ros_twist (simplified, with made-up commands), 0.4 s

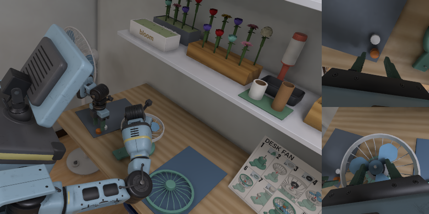R 636 31 154, 51 37 -78, 58 -81 0, 56. L 490 219 55, -1 -2 -100, 18 -98 1, 52. Base. Camera 55 -749 967, 53 62 -58, 81 -57 14

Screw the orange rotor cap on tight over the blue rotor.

right_twist: {linear: {x: 0.000, y: 0.000, z: 0.000}, angular: {x: 0.00, y: 0.00, z: 0.00}}
right_gripper: {position: 0.056}
left_twist: {linear: {x: -0.003, y: 0.006, z: -0.070}, angular: {x: 0.02, y: -0.01, z: 0.00}}
left_gripper: {position: 0.052}
cmd_vel: {linear: {x: 0.000, y: 0.000}, angular: {z: 0.000}}
